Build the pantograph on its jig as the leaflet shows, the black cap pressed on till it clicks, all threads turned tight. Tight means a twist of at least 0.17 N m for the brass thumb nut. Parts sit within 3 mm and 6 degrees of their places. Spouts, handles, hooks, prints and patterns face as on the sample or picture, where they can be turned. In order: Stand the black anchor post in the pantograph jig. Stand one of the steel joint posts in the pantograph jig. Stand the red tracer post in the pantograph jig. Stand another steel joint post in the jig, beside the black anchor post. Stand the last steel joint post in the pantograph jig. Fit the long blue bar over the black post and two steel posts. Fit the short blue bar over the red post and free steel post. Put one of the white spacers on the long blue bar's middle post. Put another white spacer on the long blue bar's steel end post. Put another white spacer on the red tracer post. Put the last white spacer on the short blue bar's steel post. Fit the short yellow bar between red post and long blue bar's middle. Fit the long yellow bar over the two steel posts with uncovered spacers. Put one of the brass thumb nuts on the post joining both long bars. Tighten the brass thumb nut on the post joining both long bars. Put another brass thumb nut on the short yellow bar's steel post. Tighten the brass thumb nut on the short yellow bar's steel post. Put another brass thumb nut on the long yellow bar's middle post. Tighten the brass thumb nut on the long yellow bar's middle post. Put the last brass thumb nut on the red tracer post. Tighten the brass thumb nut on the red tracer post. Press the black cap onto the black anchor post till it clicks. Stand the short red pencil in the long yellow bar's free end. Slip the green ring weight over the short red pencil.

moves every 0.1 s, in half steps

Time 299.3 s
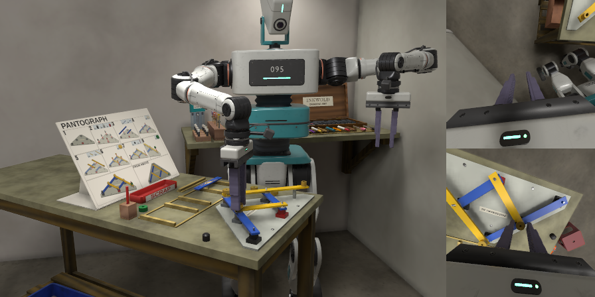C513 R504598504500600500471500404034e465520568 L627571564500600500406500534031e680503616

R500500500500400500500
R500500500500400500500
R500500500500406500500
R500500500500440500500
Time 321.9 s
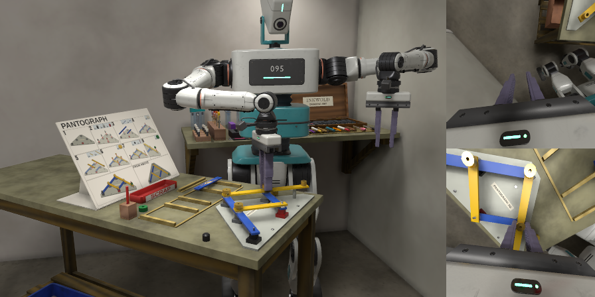C513 R528598543501600499484501599023e458526572 L627571563500600500406500534031e680502616

R502498500502564500500
R500500500500524500500
hold
hold
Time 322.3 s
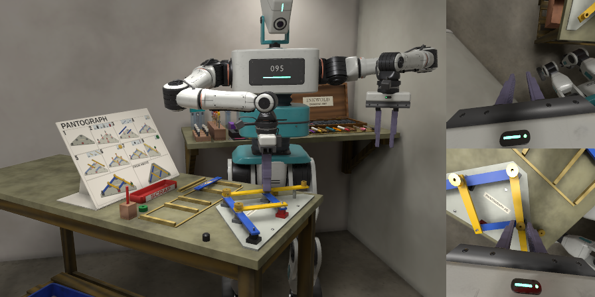C513 R528598543500600499504501600034e458527572 L627571564500600500406500534031e680502616

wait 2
R500500502
hold
R500500500
hold
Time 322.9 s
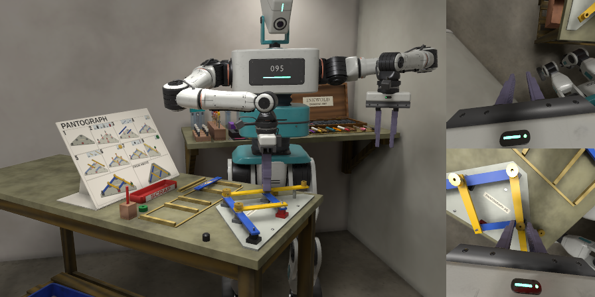C513 R528598543500600499504501600034e458527572 L627571563500600500406500534031e680502616

R500500500500492500500
R500500500500454500500
R500500500500414500500
R500500500500394500500
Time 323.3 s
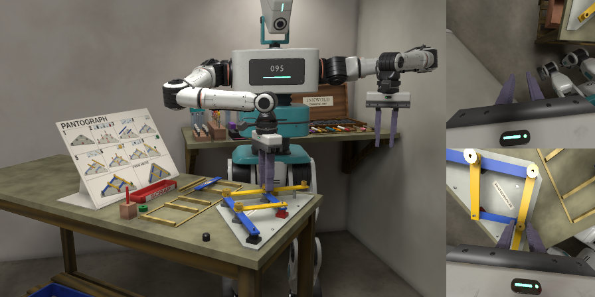C513 R528598543500600500461500592034e458526571 L627571563500600500406500534031e680502616

R500500500498392500500
R500500500498392500500
R500500500500390500500
R500500500500390502500
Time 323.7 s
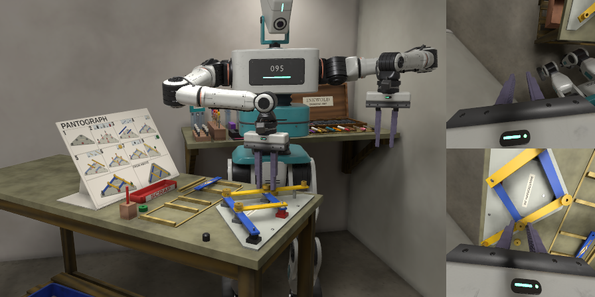C513 R528598543501600500406501534034e458524571 L627571563500600500406500534031e680502616

R500500500498390500500
R500500500498390500500
R500500500500392500500
R500498500500392502500
